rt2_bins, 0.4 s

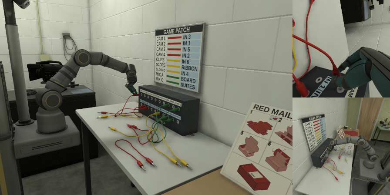R 618 138 150, 53 -8 -84, -7 99 -14, 4, tips 14 28 104, 13 50 106, 6 38 53. Base. Camera -21 -1065 459, 50 83 -24, 86 -51 1

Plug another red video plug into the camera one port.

0 133 127 129 128 128 128 255 130 140 123 131 117 123 128 128 129 128 128 128
